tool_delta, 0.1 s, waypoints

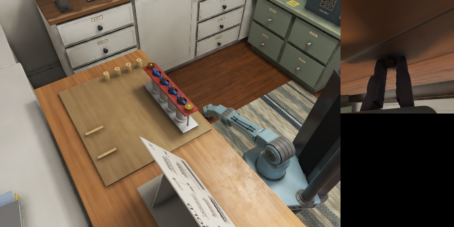R 248 1687 1398, -7 88 47, -99 0 -16, 14. Camera 1703, -1 76 65, 100 2 0

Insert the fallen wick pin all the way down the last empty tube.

R496500492499501499494
